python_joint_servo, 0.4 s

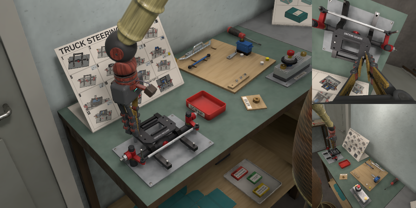R joints -45 38 34 72 0 36 19, 489 452 958, 0 -1 -100, -43 90 -1, 12. Torso joints 415. Base. Camera -200 773 1621, 68 -40 -61, -55 -83 -7
arm.servo_j([-0.778, 0.668, 0.588, 1.263, -0.005, 0.624, 0.340])
arm.gripper.move(0.012)
torso.move(0.415)
base.move(0.000, 0.000, 0.000)

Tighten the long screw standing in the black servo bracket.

arm.servo_j([-0.775, 0.661, 0.594, 1.271, 0.006, 0.610, 0.474])
arm.gripper.move(0.007)
